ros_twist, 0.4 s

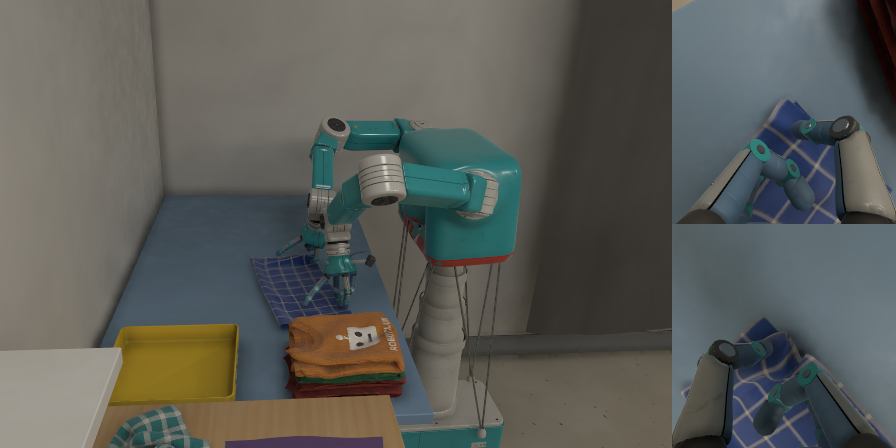R 421 2 32, 7 -40 -91, -14 90 -40, 33, tips 0 -23 123, -17 0 79, 0 23 123, -98 0 106. L 367 282 23, -7 40 -91, -16 90 41, 28, tips 0 19 120, -17 0 79, 0 -23 123, -98 0 106. Base. Camera 592 1574 786, -14 -91 -38, -99 13 4

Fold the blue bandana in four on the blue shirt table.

right_twist: {linear: {x: -0.001, y: 0.005, z: 0.013}, angular: {x: 0.03, y: 0.00, z: 0.00}}
right_gripper: {position: 0.033}
right_thumb: {thumb_x: 0.000, thumb_y: 0.000, thumb_z: 0.000}
right_index: {index_x: 0.000, index_y: 0.000, index_z: 0.000}
right_middle: {middle_x: 0.000, middle_y: 0.000, middle_z: 0.000}
right_ring: {ring_x: 0.000, ring_y: 0.000, ring_z: 0.000}
left_twist: {linear: {x: 0.001, y: -0.005, z: 0.013}, angular: {x: -0.03, y: -0.01, z: 0.00}}
left_gripper: {position: 0.033}
left_thumb: {thumb_x: 0.000, thumb_y: 0.010, thumb_z: 0.006}
left_index: {index_x: 0.000, index_y: 0.000, index_z: 0.000}
left_middle: {middle_x: 0.000, middle_y: 0.000, middle_z: 0.000}
left_ring: {ring_x: 0.000, ring_y: 0.000, ring_z: 0.000}
cmd_vel: {linear: {x: 0.000, y: 0.000}, angular: {z: 0.000}}
